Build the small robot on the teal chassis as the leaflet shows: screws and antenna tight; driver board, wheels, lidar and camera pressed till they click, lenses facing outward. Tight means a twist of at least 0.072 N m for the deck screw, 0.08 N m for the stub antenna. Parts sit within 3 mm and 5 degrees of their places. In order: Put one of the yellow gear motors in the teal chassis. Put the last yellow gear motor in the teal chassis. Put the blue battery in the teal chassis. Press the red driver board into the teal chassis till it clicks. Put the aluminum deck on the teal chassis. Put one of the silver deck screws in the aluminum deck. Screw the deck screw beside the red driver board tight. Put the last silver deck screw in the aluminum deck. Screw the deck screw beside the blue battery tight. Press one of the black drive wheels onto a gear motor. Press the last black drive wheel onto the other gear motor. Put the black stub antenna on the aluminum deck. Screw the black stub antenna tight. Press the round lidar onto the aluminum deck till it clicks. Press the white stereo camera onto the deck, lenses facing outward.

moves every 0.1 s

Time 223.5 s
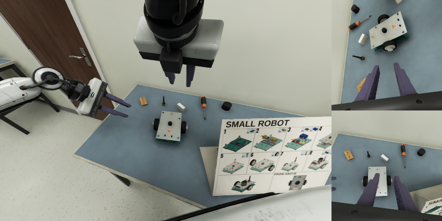C546 R513543322516582556596500471037e576480290 L457591337558576528484544412037e381537253

hold
hold
hold
B500500499
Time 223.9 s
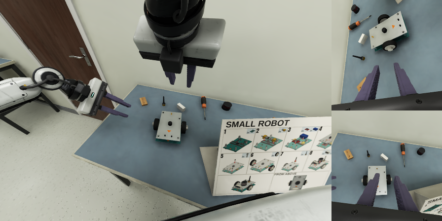C546 R513542321517582555596500471037e576480290 L457591337558576528484544412037e381537253

B500500494
B500500485
B500500475
R501500500 L501500501 B500500464
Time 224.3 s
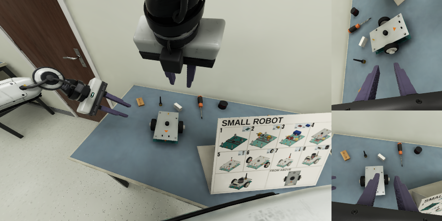C546 R513543321517582555596500471037e576480290 L457591337558576528484544412037e381537253

B500500455
R501500500 L502500500 B500500446
R501500500 B500500439
B500500433
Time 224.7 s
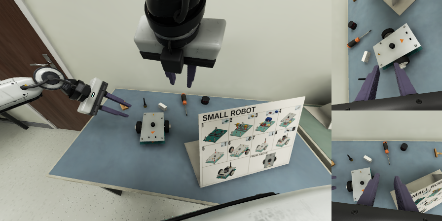C546 R513543321517582555596500471037e578480288 L458591337558576528484544412037e382537257

R501500500 B500500428
B500500424
B500500423
B500500422
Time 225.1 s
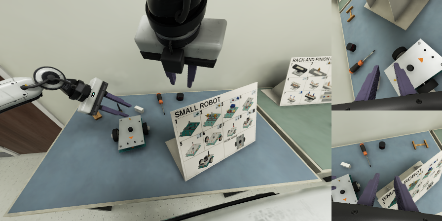C546 R513543321516582555596500471037e577480290 L458591337558576527484544412037e381537254

L500500500 B500500423
B500500425
B500500429
B500500434
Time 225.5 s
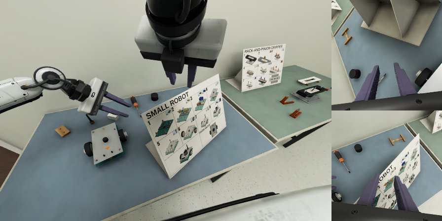C546 R513543321516582555596500471037e577480290 L458591337558576527484544412037e381537254

B500500441
B500500449
B500500457
L499500500 B500500466
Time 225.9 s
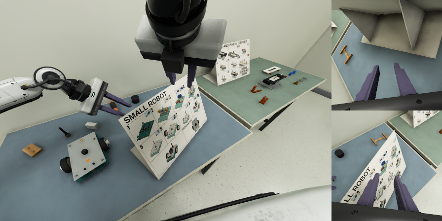C546 R513543321516582555596500471037e577480290 L458591337558577527484544412037e381537254

R499500500 B500500477
B500500488
R498500500 L498500499
hold
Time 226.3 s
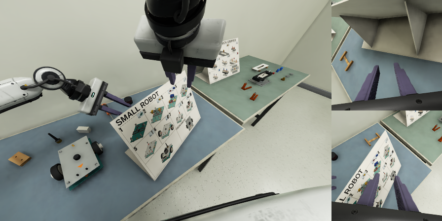C546 R513543321516582555596500471037e576480290 L458591337558577528484544412037e381537253

hold
hold
L490501498496496500510
L477501496492491500500
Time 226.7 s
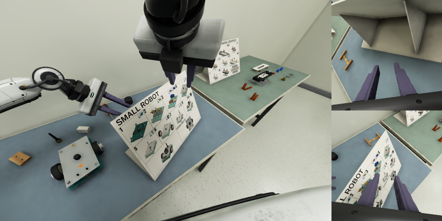C546 R513543321517582555596500471037e576480290 L456591337558577527486542410037e380537253

L464502494487484500500
L456503492482478501500
L451503491478472501500
L450503490476468502500
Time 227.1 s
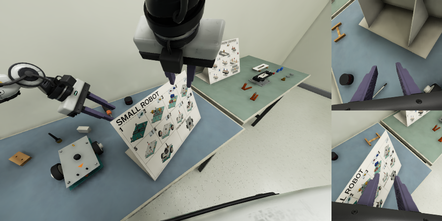C546 R513543321517582555596500471037e576480290 L440592334551583525511522403047e377534247

L451504490477466503500
L453503491479465503500e497488493
L454503491480464504500e499487497
L454503491481463505500e499489496
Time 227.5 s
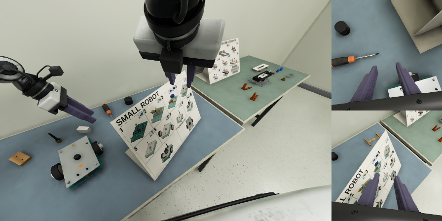C546 R513543321517582555596500471037e576480290 L416594328535592517564489424047e375529244

L455504491483462505500e500490499
L454504491484462506500e500493498
L453504491486462507500e501494501
L452505491488461508500
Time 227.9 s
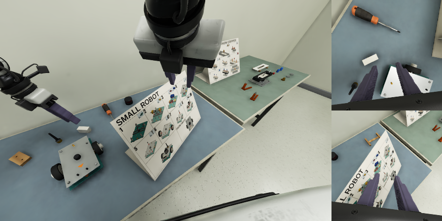C546 R513543321517582555596500471037e576480290 L396595324520598510596483476047e375526243

L450506491489461508500
L448508490491462508500
L450513491493466508500
L455517491495472508500
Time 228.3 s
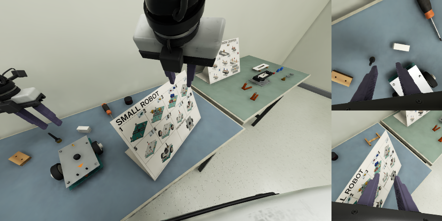C546 R513542321517582555596500471037e576480290 L374599319505600502594494534047e375525243

L470519494497483505500
L484519497499494502500
L494512499
hold
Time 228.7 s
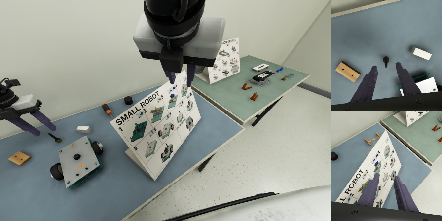C546 R513542321517582555596500471037e576480290 L365606317501600500588499548047e376528244

hold
hold
L500504500
L500510500
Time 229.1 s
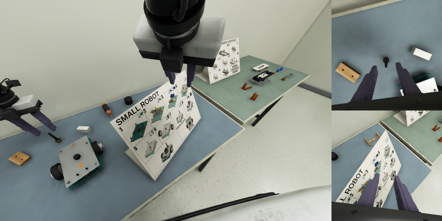C546 R513542321517582555596500471037e576480290 L365606317501600500588499548047e375528244

L499515500500500501500
L499518500
L500520500
L500521500
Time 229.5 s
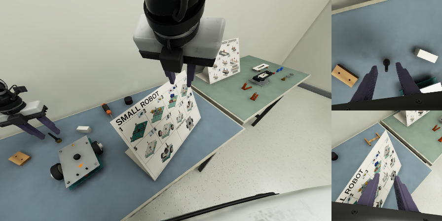C546 R513542321517582555596500471037e576480290 L365614317500600500588500548047e376531245

L500520500
L500520500
L500518500
L500516500e501503504
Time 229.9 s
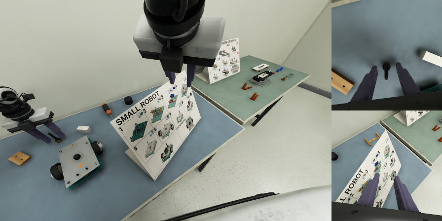C546 R513542321517582555596500471037e576480290 L365622317500600500588500548047e376535246

L500512500
L500509500
L500505500
hold
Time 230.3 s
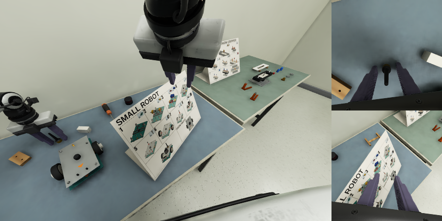C546 R513543321517582555596500471037e576480290 L365628317500600500588500548047e377536247

hold
L500500500500500500460
L500500500500500500460
L500500500500500500460
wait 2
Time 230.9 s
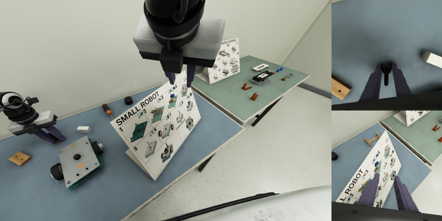C546 R513543321517582555596500471037e576480290 L365627317500600500588500548021e377536247

L500500500500500500473
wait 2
L500498500
L501489500
L503479499500499500500
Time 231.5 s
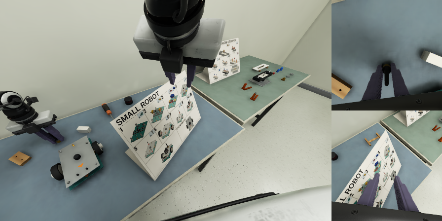C546 R513543321517582555596500471037e576480290 L365627317500600500588500548021e377535246

L511469495500498500500
L522463491500498500500
L535463487500497500500
L546467483499497499500
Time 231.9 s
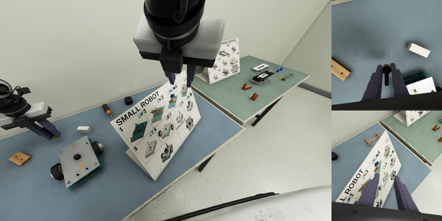C546 R513543321517582555596500471037e576480290 L374611314499600501586500551021e374529239

L551474481499497499500
L551483481499497499500
L539502485499497499500e500494498
L524518491e501500503
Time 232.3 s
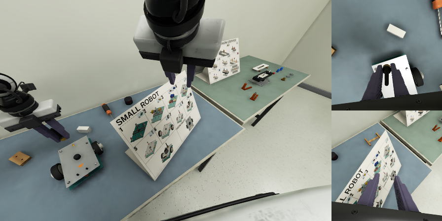C546 R513543321517582555596500471037e576480290 L393603307499600501584500554021e372525235

L511519496
L503513499
L501508500
L500505500
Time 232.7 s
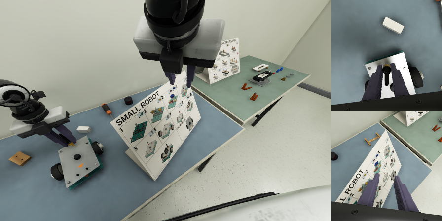C546 R513543321517582555596500471037e576480290 L398610306500600500584500555021e373527237

L500503500
hold
L500500500
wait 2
L499501500
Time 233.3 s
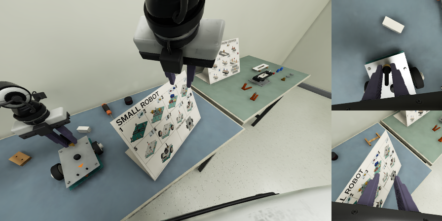C546 R513543321517582555596500471037e576480290 L398611306500600500584500555021e373527237

L499503499
L500504499
L500503500
L500503500
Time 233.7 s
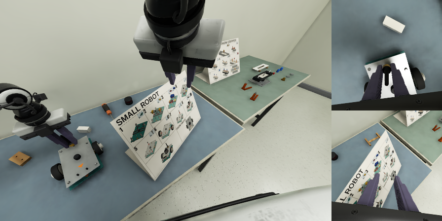C546 R513543321517582555596500471037e576480290 L397613306500600500584500555021e373527237

L500504500
L500504500
L500504500
L500504500
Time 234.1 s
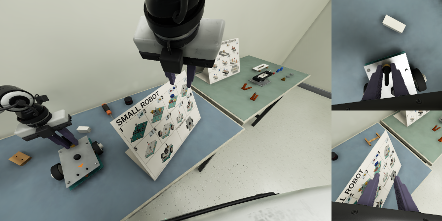C546 R513543321517582555596500471037e576480290 L397615306500600500584500555021e373528237

L500503500
L500502500
L500501500500500500500
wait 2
L500501500500517500504
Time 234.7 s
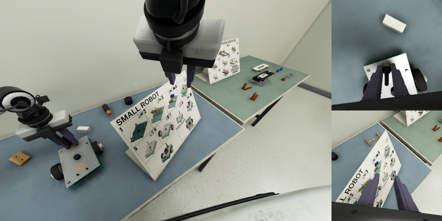C546 R513543321517582555596500471037e576480290 L397615306500600500584500555021e373528237

L500501500500536500500
L500501500500546500500
L500501500500551500500
L500501500500553500500e500497499
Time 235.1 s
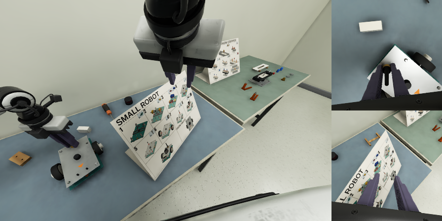C546 R513543321517582555596500471037e576480290 L397615306500600500600500493021e372529237

L500501500500554500500
L500501500500554500500
L500501500500554500500
L500501500500554500500
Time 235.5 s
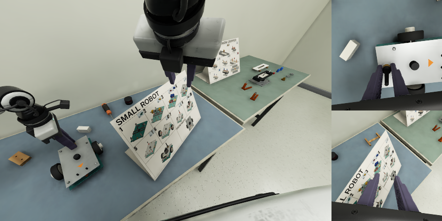C546 R513542321517582555596500471037e576480290 L397615306500600500563500422021e373529237

L500501500500554500500e500499500
L500501500500554500500
L500501501500554500500
L500501501500553500500
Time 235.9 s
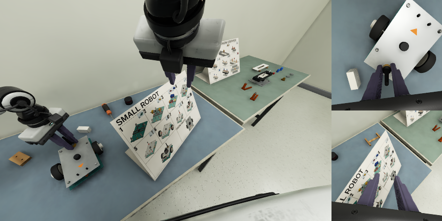C546 R513543321517582555596500471037e576480290 L397615306500600500486500401021e372529237

L500501501500553500500
L500501501500554500500e500499500
L500501501501554500500
L500501501500554500500
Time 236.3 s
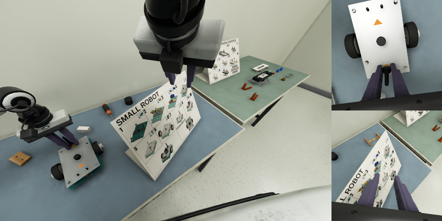C546 R513543321517582555596500471037e576480290 L397615306500600500424500435021e372530237

L500500501500553500500
L500500501500545500500e500497499
L500500501500535500500
L500500501500520500500
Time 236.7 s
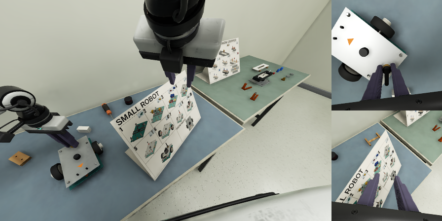C546 R513542321517582555596500471037e576480290 L397615306500600499400500507021e373529237

hold
L500500501501501500500
hold
hold
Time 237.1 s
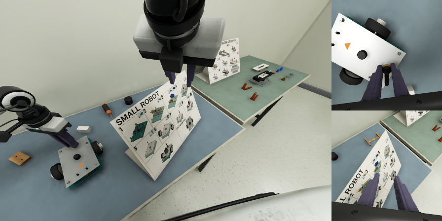C546 R513542321517582555596500471037e576480290 L397615306500600500401500513021e373529237

L500500501500500500510
L500500501500500500508
hold
hold
hold
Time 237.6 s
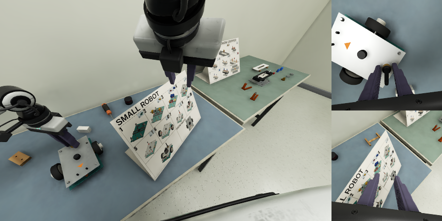C546 R513542321517582555596500471037e576480290 L397615306500600500401500513029e373529237

hold
L500501499500497500500
L500501499500482500500
L500500500500465500500
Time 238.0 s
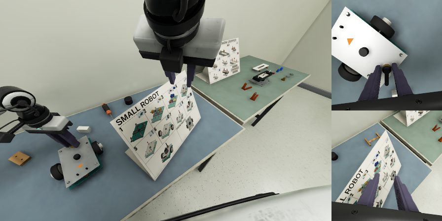C546 R513542321517582555596500471037e576480290 L397615306500600500400500494029e373530237

L500500500500453500500
L500500500500447500500
L500500500500444500500e500498500
L500500500500444500500
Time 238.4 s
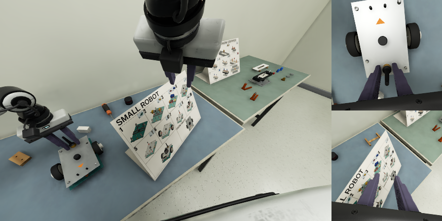C546 R513543321517582555596500471037e576480290 L397615306500600500428500431029e373530237

L500500500500444500500
L500501499500444500500e500497499
L500500500501445500500
L500500500500445500500
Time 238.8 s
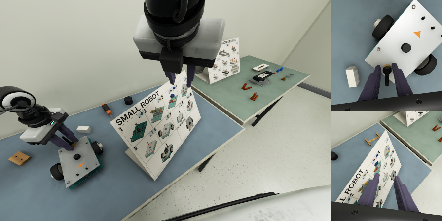C546 R513542321517582555596500471037e576480290 L398615306500600501514501401029e373529237

L500500500500444499500
L500500500500444500500
L500500500500444500500e500498500
L500500500500444500500
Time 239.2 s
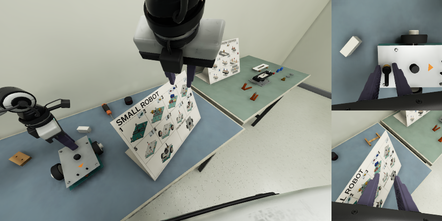C546 R513543321517582555596500471037e576480290 L397615306500600500578500437029e373529237

L500500500500445500500
L500500500500445500500e500497499
L499500500500444500500
L500500500500444500500
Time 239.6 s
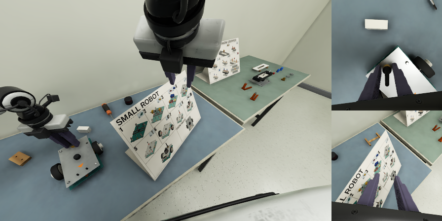C546 R513543321517582555596500471037e576480290 L397615306500600500596500527029e373528237

L500500500500444500500
L500500500500444500500
L500500500500445500500e501498502
L500500500500445501500
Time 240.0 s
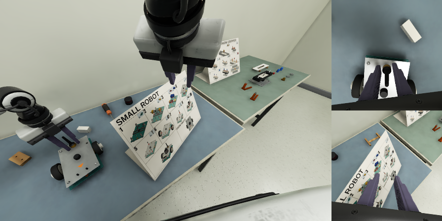C546 R513543321517582555596500471037e576480290 L397615306500600500544500590029e373528237

L501500500500444500500
L501500500500445500500e501498502
L500500500500453500500
L500500500500464500500
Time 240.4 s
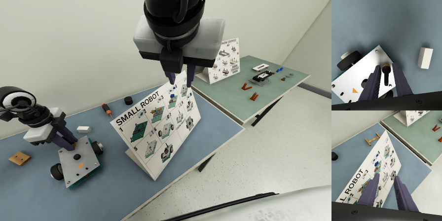C546 R513542321517582555596500471037e576480290 L397615306500600500470500595029e373528238

L500500500500480500500
L500500500500493500500
L500500500
hold
L500500500500500500494
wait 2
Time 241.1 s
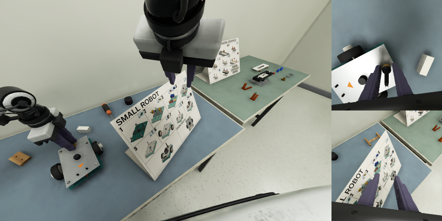C546 R513543321517582555596500471037e576480290 L397615306500600500459500591029e373528237

hold
L500500500500501500494
hold
L500500500500503500500
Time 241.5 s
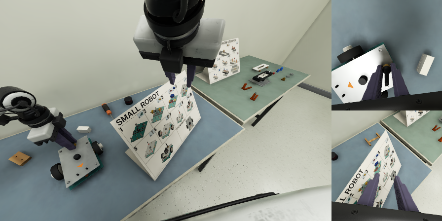C546 R513543321517582555596500471037e576480290 L397615306500600500459500591021e373528237

L500500500500518500500
L500500500500535500494
L500500500500547500500e501498502
L500500500500553500500
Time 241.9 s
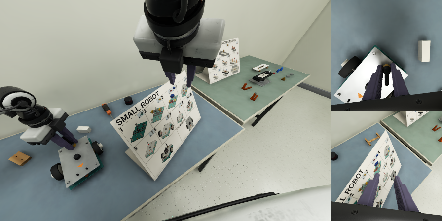C546 R513543321517582555596500471037e576480290 L398615306500600500505500600021e373528237

L500500500500555500500
L500500500500555500500
L500500500500556500500
L500500500500556500500e500500500
